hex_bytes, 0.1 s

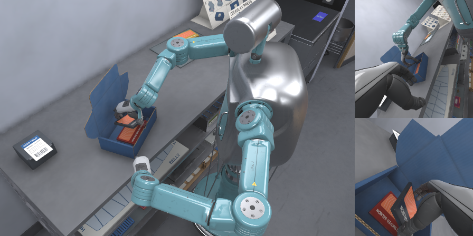R -194 939 863, 6 98 19, -94 -1 33, 81, tips 14 -4 125, 21 95 125, 4 89 125. L -100 877 545, -8 97 24, 24 25 -94, 45, tips 15 -16 125, 21 -77 125, 5 -77 125. Base. Camera 1040, 1 73 68, 100 -2 0

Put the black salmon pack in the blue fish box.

82E8098E88008008004E2800800800800800800800800800800800800800800800877800800800800800800800800800800800800
